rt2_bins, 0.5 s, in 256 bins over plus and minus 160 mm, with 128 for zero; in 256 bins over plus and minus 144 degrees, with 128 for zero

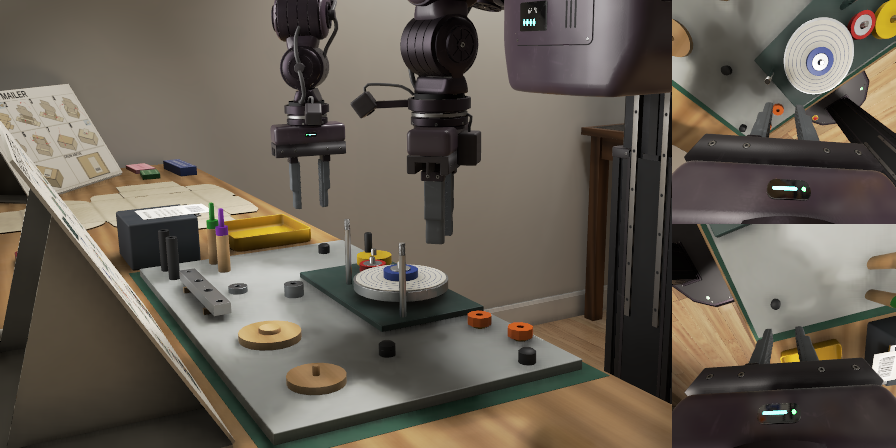R 394 -261 93, 0 0 -100, 98 -18 0, 32. L 390 126 124, 0 0 -100, -70 -71 0, 32. Base. Camera 862 902 342, -39 -89 -23, -91 41 -3

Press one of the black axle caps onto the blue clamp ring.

0 128 129 128 128 128 128 181 121 215 97 128 128 128 182 128 128 128
